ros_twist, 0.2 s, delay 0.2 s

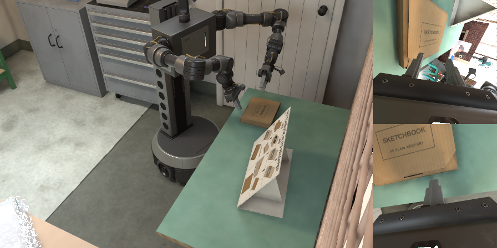R 512 -52 808, 40 14 -91, 36 -93 1, 0. L 535 117 861, 35 -81 -47, 15 -44 88, 50. Base. Camera 1519 -1310 2062, -58 50 -65, 69 72 -6

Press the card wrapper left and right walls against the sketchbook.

right_twist: {linear: {x: 0.036, y: -0.085, z: -0.013}, angular: {x: -0.09, y: 0.15, z: 0.03}}
right_gripper: {position: 0.000}
left_twist: {linear: {x: -0.021, y: 0.042, z: -0.029}, angular: {x: 0.68, y: 0.18, z: 0.03}}
left_gripper: {position: 0.000}
cmd_vel: {linear: {x: 0.000, y: 0.000}, angular: {z: 0.00}}
